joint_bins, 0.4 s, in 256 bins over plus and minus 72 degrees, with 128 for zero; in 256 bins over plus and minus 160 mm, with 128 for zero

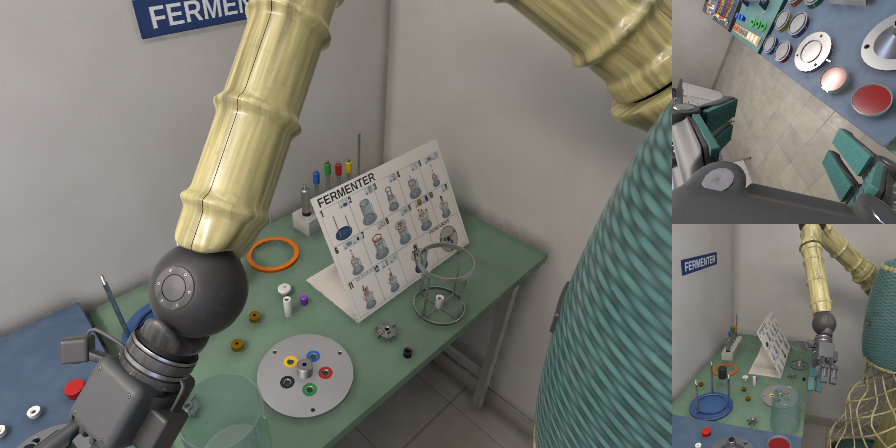R joints 127 -9 56 113 23 13 6, 512 404 341, 14 72 -68, 10 -69 -72, 112. Torso joints 750. Base. Camera 208 408 784, 46 -66 -59, -83 -56 -2

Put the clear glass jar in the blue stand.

133 125 114 126 102 102 144 255 128 128 128 128
